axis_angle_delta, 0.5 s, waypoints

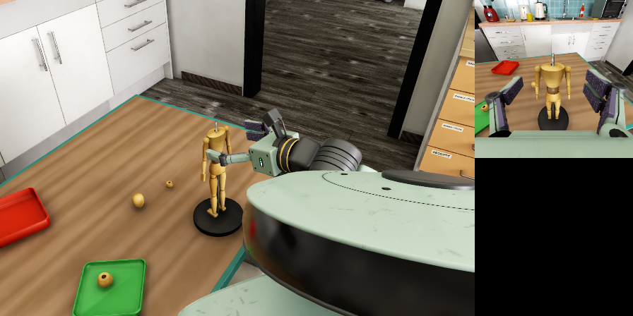R 641 -16 253, 84 46 -29, 48 -87 0, 105. Base. Camera 2 191 741, 74 -26 -62, -32 -95 1

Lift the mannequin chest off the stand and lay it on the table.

position: 2.9 1.5 -0.9; gripper: 9.2
base: 0.0 0.0 0.0
